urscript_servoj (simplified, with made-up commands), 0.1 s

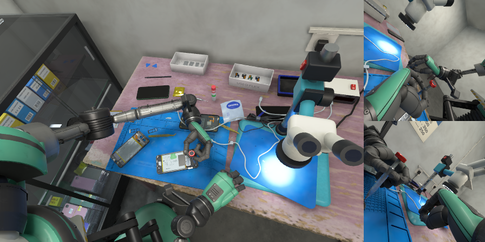R joints 24 21 -61 106 -42 -53 67, 495 46 49, 61 10 -79, 76 24 61, 0, tips 13 40 123, 21 48 125, 4 50 125, -12 51 122, -28 53 109. L joints 38 34 -37 60 126 -96 -19, 410 147 84, -81 -57 -15, -58 82 3, 0, tips 18 -38 106, 19 -54 107, 7 -45 63, -10 -43 56, -22 -41 51. Torso joints 246. Camera 362 -77 694, 13 52 -84, 88 -45 -15
right: servoj([0.4159, 0.3602, -1.0710, 1.8462, -0.7287, -0.9278, 1.1683])
right: rq_move(255)
right: set_thumb([0.013, 0.040, 0.123])
right: set_index([0.021, 0.048, 0.125])
right: set_middle([0.004, 0.050, 0.125])
right: set_ring([-0.012, 0.051, 0.122])
right: set_little([-0.028, 0.053, 0.109])
left: servoj([0.6669, 0.6000, -0.6431, 1.0507, 2.2026, -1.6834, -0.3336])
left: rq_move(255)
left: set_thumb([0.018, -0.038, 0.106])
left: set_index([0.019, -0.054, 0.107])
left: set_middle([0.007, -0.045, 0.063])
left: set_ring([-0.010, -0.043, 0.056])
left: set_little([-0.022, -0.041, 0.051])
set_torso([0.246])

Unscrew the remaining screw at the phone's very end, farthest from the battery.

right: rq_move(254)
right: set_thumb([0.015, 0.042, 0.123])
right: set_index([0.022, 0.051, 0.125])
left: servoj([0.6699, 0.5953, -0.6447, 1.0436, 2.2003, -1.6840, -0.3364])
left: set_thumb([0.020, -0.053, 0.097])
left: set_index([0.022, -0.039, 0.097])
left: set_ring([-0.011, -0.043, 0.056])
left: set_little([-0.021, -0.041, 0.052])
